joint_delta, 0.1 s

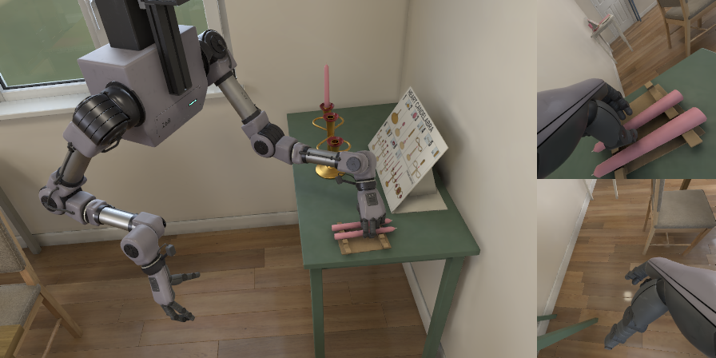R joints -46 12 132 0 -60 100, 242 -297 70, 36 55 -75, 26 -84 -48, 96, tips 15 -12 123, 26 105 124, 5 106 125, -16 106 122, -40 102 103. L joints 28 -2 66 30 -73 -58, 589 169 37, 0 0 -100, -57 82 0, 26, tips 15 -27 124, 22 -68 125, 5 -67 125, -11 -40 66, -27 -38 60. Torso joints 520. Base. Camera 860 -766 1033, -43 65 -62, 87 48 -10

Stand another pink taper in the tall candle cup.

Rt500500500i500500500r500500500 L503500477503517489501t500501500i500501500m500500500r500499500l500500499 B500500500
